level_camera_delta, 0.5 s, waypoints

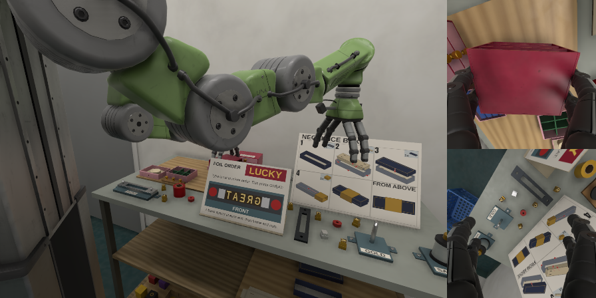R 339 177 603, 0 100 0, -28 0 96, 126, tips 18 -74 147, 18 74 147, -18 74 147, -18 -74 147. L 15 340 959, 0 100 0, -66 0 -76, 125, tips 18 72 146, 18 -69 147, -18 -69 147, -18 71 146. Base. Camera 456, 0 28 96, 100 -1 0

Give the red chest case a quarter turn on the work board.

R500500500500500500500 L486518509500465499485t500487503i500522504m500524505r500471505 B500500500
